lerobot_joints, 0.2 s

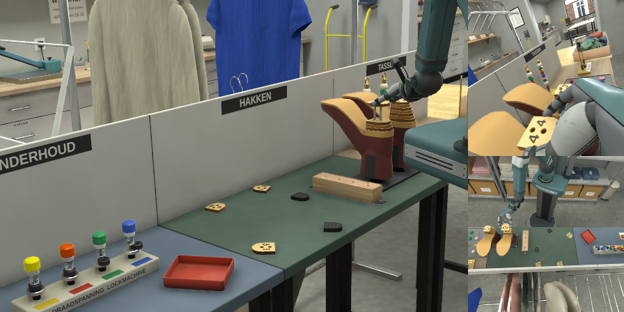R joints 13 34 131 -51 72, 617 -92 1060, 77 41 -49, 46 -89 -1, 32, tips 15 13 124, 15 78 126, 6 43 68. Torso joints 738. Base. Camera -924 1005 1440, 89 -36 -28, -39 -92 -4
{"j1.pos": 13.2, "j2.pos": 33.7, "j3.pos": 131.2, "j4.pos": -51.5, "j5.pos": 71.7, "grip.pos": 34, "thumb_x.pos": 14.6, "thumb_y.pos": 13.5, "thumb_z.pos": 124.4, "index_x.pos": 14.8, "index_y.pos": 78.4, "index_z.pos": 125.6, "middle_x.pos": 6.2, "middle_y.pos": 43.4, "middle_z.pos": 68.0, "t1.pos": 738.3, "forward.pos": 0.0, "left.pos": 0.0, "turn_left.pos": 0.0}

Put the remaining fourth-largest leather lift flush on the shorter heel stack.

{"j1.pos": 13.3, "j2.pos": 34.8, "j3.pos": 131.3, "j4.pos": -52.9, "j5.pos": 72.8, "grip.pos": 18, "thumb_x.pos": 14.7, "thumb_y.pos": 17.8, "thumb_z.pos": 124.2, "index_x.pos": 15.2, "index_y.pos": 74.2, "index_z.pos": 125.3, "middle_x.pos": 6.2, "middle_y.pos": 43.4, "middle_z.pos": 68.3, "t1.pos": 738.3, "forward.pos": 0.0, "left.pos": 0.0, "turn_left.pos": 0.0}
